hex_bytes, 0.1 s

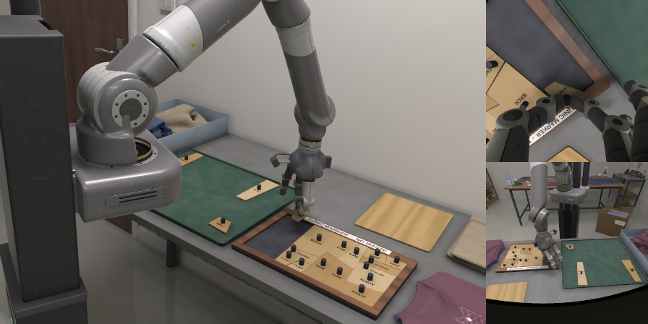R 211 640 1192, 0 100 2, -14 -2 99, 7, tips 0 -16 175, 30 95 176, 0 14 177, -30 99 175. Base. Camera 713, 3 40 92, 100 -8 0

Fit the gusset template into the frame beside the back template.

7D17D884C800800800FFF800800800800800800800800800800800800800800800
